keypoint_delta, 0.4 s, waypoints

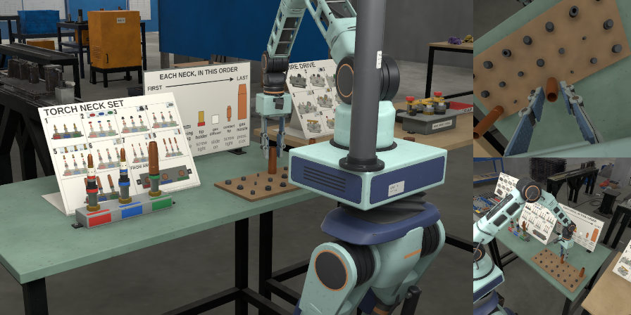R 114 504 1826, 0 100 0, -91 0 -41, 36. Base. Camera 586, 0 28 96, 100 0 0

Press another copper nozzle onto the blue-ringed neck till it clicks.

R500520499500500501500500501 B500500500
